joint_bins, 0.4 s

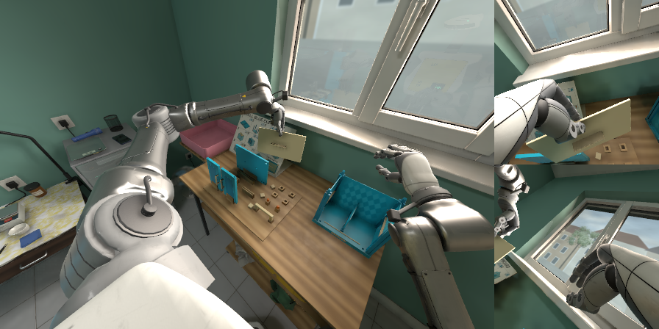R joints 33 17 -30 114 8 -35 20, 698 14 375, 70 49 -52, 37 37 85, 19, tips 16 33 134, 25 68 135, 7 68 136, -11 68 131. L joints 53 75 -40 108 69 -71 66, 691 374 352, 1 -30 -96, -96 -26 7, 0, tips 17 -43 134, 18 -57 135, 7 -49 68, -11 -47 60. Torso joints 750. Base. Head 42 39. Camera 120 59 699, 58 51 -64, 66 -75 0

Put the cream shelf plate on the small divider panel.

132 103 131 99 113 171 117 46 128 128 128 128 128 128 128 128 128 128 128 128 165 88 114 116 116 87 167 0 128 128 128 128 128 128 128 128 128 128 128 128 128 128 128 128 128 128
